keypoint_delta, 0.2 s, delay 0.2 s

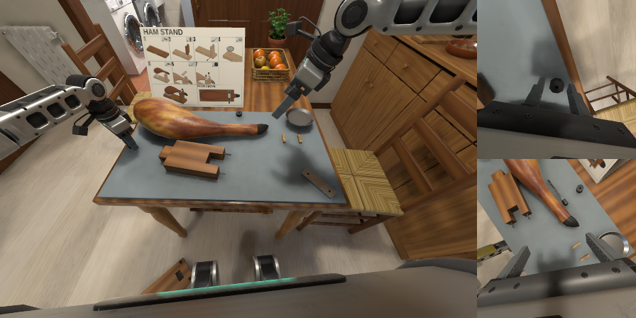R 124 262 396, -38 91 17, 42 1 91, 110. L -390 435 398, 0 100 0, -80 0 60, 44. Base. Head -5 53. Camera 1227, 0 80 60, 100 0 0

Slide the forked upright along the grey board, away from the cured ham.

R492504495503500500501499501 L500493500503500497496500503 B500500500
